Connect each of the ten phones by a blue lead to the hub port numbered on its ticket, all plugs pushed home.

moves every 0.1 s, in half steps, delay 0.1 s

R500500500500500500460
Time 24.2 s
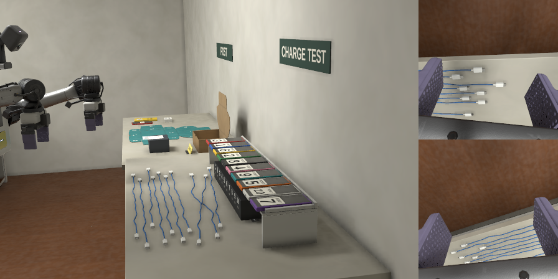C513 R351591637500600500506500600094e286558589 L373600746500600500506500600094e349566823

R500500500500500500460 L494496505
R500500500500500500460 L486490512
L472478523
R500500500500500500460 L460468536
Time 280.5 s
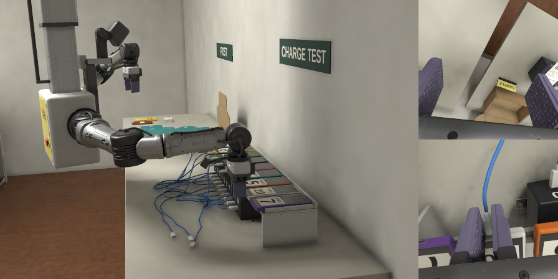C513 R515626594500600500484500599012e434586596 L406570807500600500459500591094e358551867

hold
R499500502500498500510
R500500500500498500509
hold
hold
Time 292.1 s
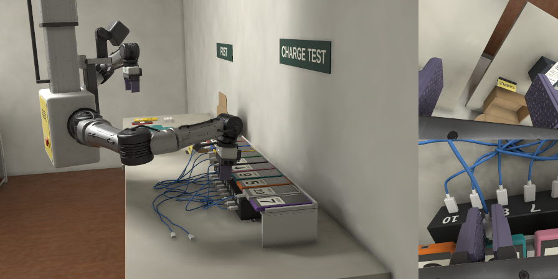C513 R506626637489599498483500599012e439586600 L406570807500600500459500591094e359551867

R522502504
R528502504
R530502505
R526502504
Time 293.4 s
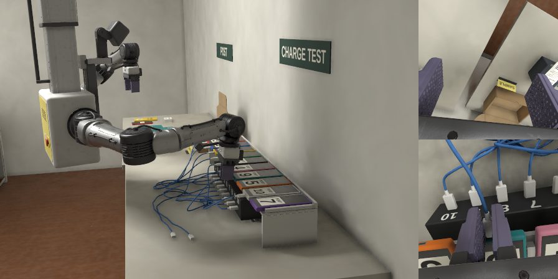C513 R508626637490599498484500599012e440586600 L406570807500600500459500591094e358551867

hold
hold
hold
R499496498500502500500
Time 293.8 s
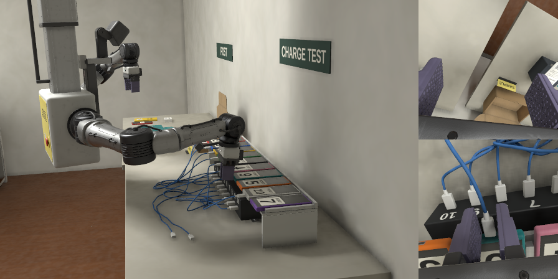C513 R508626637490599498484500599021e440586600 L406570807500600500459500591094e358551867

R496488499500506500500
R492478498500512500500
R487470494499520498500
R482472484499528498500
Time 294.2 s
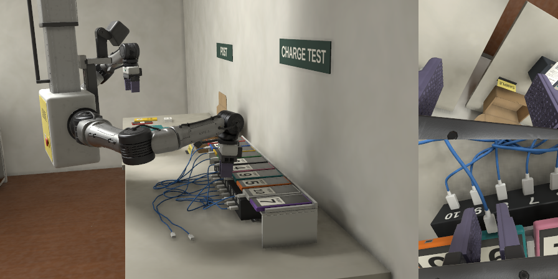C513 R506622637491600499493501600021e439585599 L406570807500600500459500591094e358551867

R478482475499532498500
R475496463499534498500
R473510452499536498500
R470518445499536498500
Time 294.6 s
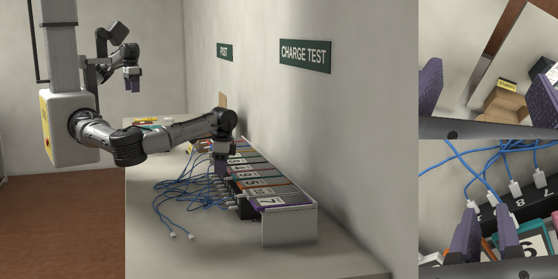C513 R501620629493600500518501598021e431585594 L406570807500600500459500591094e358551867

R471520443499536498500
R471522443499536498500
R471522443498536499500e452512479 Le500500500
R471522443499536498500
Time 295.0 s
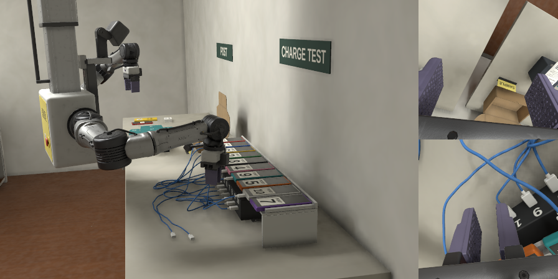C513 R495625617494600500544502590021e421587589 L406570807500600500459500591094e358551867

R472520446499536498500
R471520443499536498500
R473520444499536498500
R471522443499536498500
